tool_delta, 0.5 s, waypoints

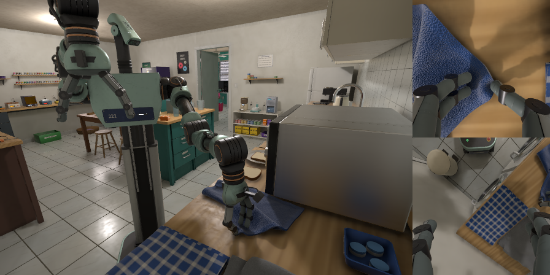R -258 73 465, 0 100 0, 98 0 21, 126, tips 0 -75 146, 12 74 147, -12 74 147. L 85 417 488, 11 99 -3, -69 6 -73, 27, tips 0 22 146, 12 -22 147, -12 -22 147. Camera 1347, -1 29 96, 100 3 0

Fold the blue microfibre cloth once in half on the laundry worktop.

R500500500500500500500 L499493502500500500482t500491500i500510500m500510500
